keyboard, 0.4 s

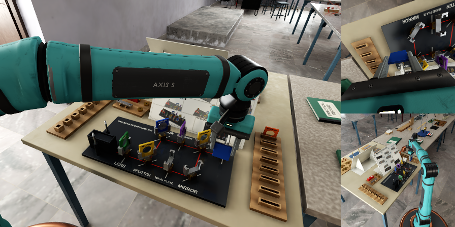R 166 425 400, 1 100 0, -91 1 41, 49. Base. Camera 580, 2 61 79, 100 -3 0

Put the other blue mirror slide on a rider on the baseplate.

> a46 r1 s3 q29 x10
